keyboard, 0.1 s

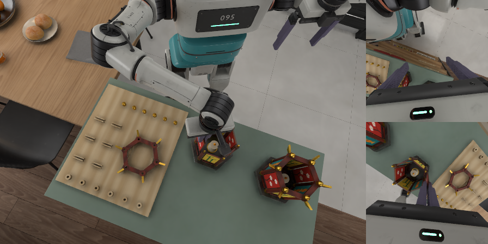R 101 702 189, 0 100 0, -98 0 -18, 4. L 422 589 505, 0 100 0, 99 0 16, 128. Base. Camera 1772, 5 94 33, 100 -5 0

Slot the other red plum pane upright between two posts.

R> d3 f15 x4
